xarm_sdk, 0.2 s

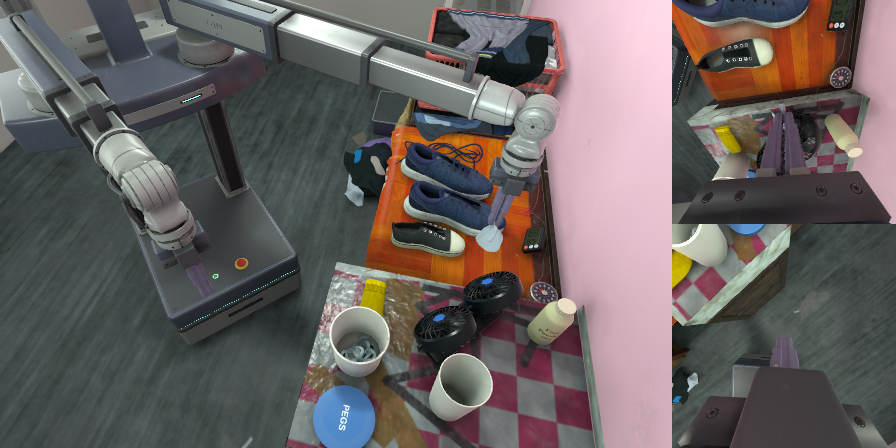R 601 -78 247, 21 0 -98, 0 -100 0, 0. L 763 495 243, 10 -9 -99, 75 66 1, 2. Camera 1034 -57 912, -52 31 -80, 53 85 -1
right.set_servo_cartesian([600.9, -78.2, 246.7, -179.8, -12.2, 0.2])
right.set_gripper_position(0)
left.set_servo_cartesian([763.3, 495.2, 243.0, 179.2, 7.8, 131.3])
left.set_gripper_position(21)

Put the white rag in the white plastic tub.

right.set_servo_cartesian([600.9, -78.1, 247.1, -179.8, -12.2, 0.2])
right.set_gripper_position(2)
left.set_servo_cartesian([755.7, 481.6, 243.1, 179.3, 7.5, 133.1])
left.set_gripper_position(15)
